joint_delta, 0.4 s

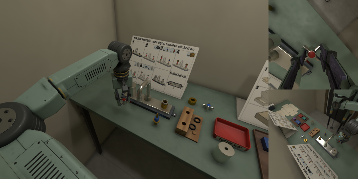R joints -95 101 79 104 76 97 124, 584 322 89, 0 0 -100, -71 71 0, 36. Torso joints 583. Base. Head 31 40. Camera 229 44 523, 66 40 -64, 52 -86 0

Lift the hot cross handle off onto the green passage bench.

R467460542557543463488487 B500500500
